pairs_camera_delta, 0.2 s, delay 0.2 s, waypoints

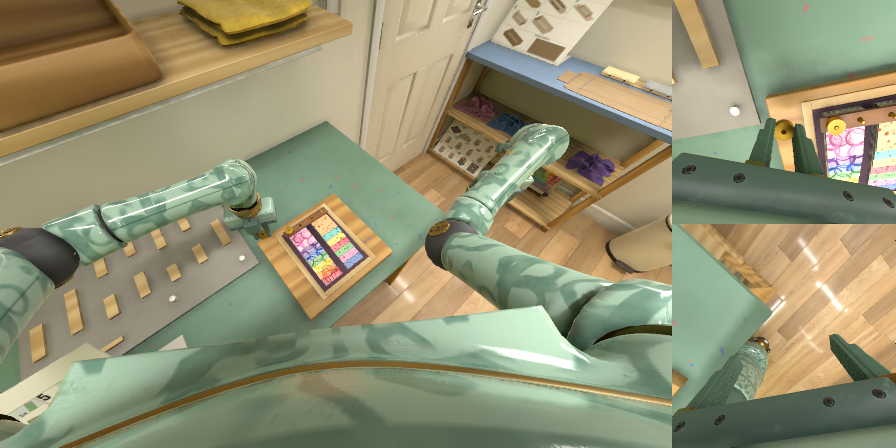R 412 -55 638, 0 52 86, 99 -9 6, 110. L -203 26 616, -1 52 85, 97 -20 13, 22. Base. Camera 636, 0 -51 -86

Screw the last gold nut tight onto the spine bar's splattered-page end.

R: position x=+0 y=+0 z=+1 rotation rx=+0.0 ry=-0.1 rz=+0.0 | L: position x=+79 y=-50 z=+29 rotation rx=+0.8 ry=-6.9 rz=-11.2 grip=-22 | base forward=+0 left=+0 turn_left=+0.0
